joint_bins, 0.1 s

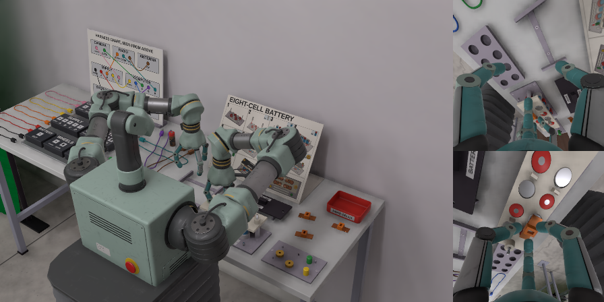R joints 103 5 -111 97 -99 82 63, 434 40 103, -6 0 -100, -100 1 6, 29, tips 0 -21 146, 20 12 146, -20 11 146. L joints 97 41 -98 98 -118 104 24, 516 222 140, 0 0 -100, 100 0 0, 90, tips 0 58 147, 44 -26 147, -43 -25 146. Torso joints 342. Base. Camera -717 -860 1263, 67 51 -55, 59 -81 -3

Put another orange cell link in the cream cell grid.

129 136 125 127 127 129 130 77 128 128 128 128 128 128 128 128 128 128 128 128 128 128 128 128 129 128 126 128 126 129 128 130 129 128 128 128 128 128
